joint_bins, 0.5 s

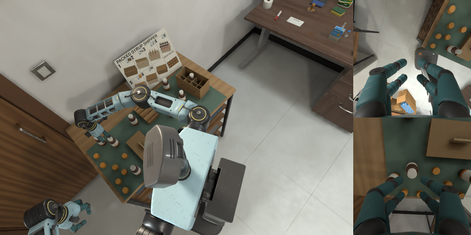R joints 94 11 -101 54 -81 84 60, 589 -79 171, -1 0 -100, -95 31 1, 31, tips 19 -24 131, 19 24 131, -19 24 131, -19 -24 131. L joints -13 126 28 118 -54 83 -51, 386 277 329, 0 0 -100, 0 -100 0, 20, tips 19 18 131, 19 -18 131, -19 -18 131, -19 18 131. Torso joints 780. Base. Camera -62 119 1148, 27 -39 -88, -92 -36 -12

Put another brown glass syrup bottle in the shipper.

127 125 128 124 128 127 126 73 128 128 128 128 128 128 128 128 128 128 128 128 128 128 128 128 128 128 128 45 128 128 128 128 128 128 128 128 128 128 128 128 128 128 128 128
